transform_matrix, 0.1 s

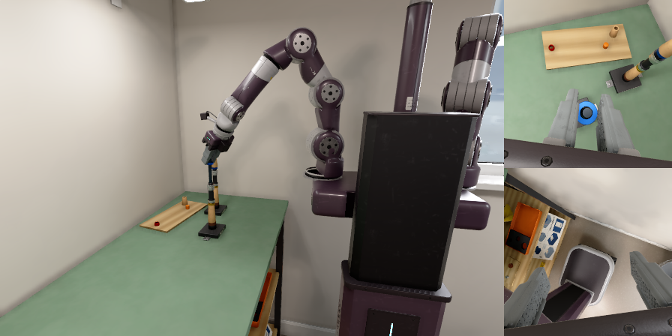R 285 -195 288, 24 36 -90, 51 -84 -20, 94. L 56 591 291, 28 51 -81, 88 -48 0, 24. Base. Camera -831 231 504, 94 21 -25, 22 -98 0
right matrix: 0.824 0.511 0.244 0.285 0.411 -0.837 0.362 -0.195 0.389 -0.198 -0.900 0.288; gripper: 0.094
left matrix: 0.389 0.876 0.284 0.056 0.711 -0.482 0.512 0.591 0.586 0.003 -0.810 0.291; gripper: 0.024
base: 0.000 0.000 0.000

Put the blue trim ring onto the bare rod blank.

right matrix: 0.824 0.511 0.244 0.285 0.412 -0.837 0.360 -0.194 0.388 -0.197 -0.900 0.288
left matrix: 0.388 0.877 0.284 0.056 0.711 -0.481 0.513 0.590 0.586 0.002 -0.810 0.253; gripper: 0.015
